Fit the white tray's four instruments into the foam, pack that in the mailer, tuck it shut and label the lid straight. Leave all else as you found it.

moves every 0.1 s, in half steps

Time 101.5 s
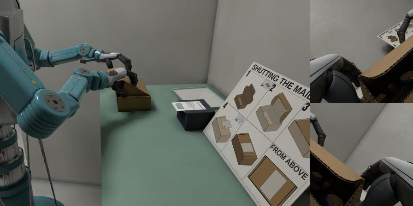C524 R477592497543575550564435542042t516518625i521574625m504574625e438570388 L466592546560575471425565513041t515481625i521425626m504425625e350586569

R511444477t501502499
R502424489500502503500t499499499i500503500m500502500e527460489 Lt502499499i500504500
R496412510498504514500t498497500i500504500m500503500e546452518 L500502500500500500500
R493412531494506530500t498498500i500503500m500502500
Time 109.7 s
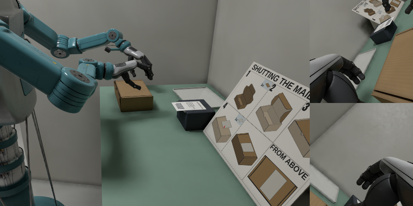C524 R495584492569569522567428518042t515518625i521573626m504575625e450561403 L486594554524597490411526538054t515488624i521419625m504418625e385571575

R567518428502508483500t500505500i500495500m500495500e493496452 L492484500t500488499i500508500m500505500
R565524430502508483500t500505500m500495500e489500457 L490486499t500496500i500505500
R561528431504508481500t500505500i500497500m500495500e488502466 L491484497t500496500i500504500m500505500
R552528439502508483500t500504499i500497500m500499500 L491486497m500501500
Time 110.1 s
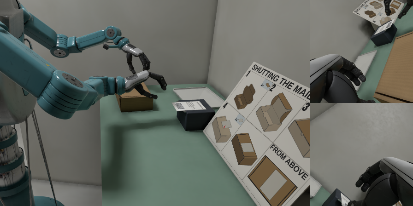C524 R509588477578559519558419513030t516524625i521568626m504569625e448560394 L484591554524597490411526538043t515481624i521424625m504423625e384570576

R541524450501506487500t500509498i500494499m500498499 L491488497t500492499i500506499m500502499
R523516472t499501500i500499500m500499500 L494494500t500499500i500501500m500501500
Ri500501500 Lt500493499i500505500m500504500
R500500500 Lt500504501i500498501m500502501
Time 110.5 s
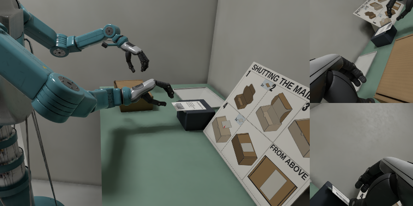C524 R515592470582555517553416511024t515527624i521566625m504568625e446561392 L483589554524597490411526538036t515477624i521428625m504425625e383570577

Rt500499500 Lm500501500
Ri500501500 Li500497500
R507508501t500501500i500499500m500499500 Lt500502500
R517524505i500499500
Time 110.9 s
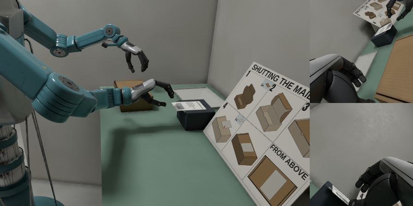C524 R515592470582555517553416511026t515526624i521567625m504567625e446561392 L483589554524597490411526539039t515480625i521426625m504426625e383570577

R524532506t500502500
R528528505t501507498i500496499m500498499
R530520506t500501500i500499500m500499500
R530512506
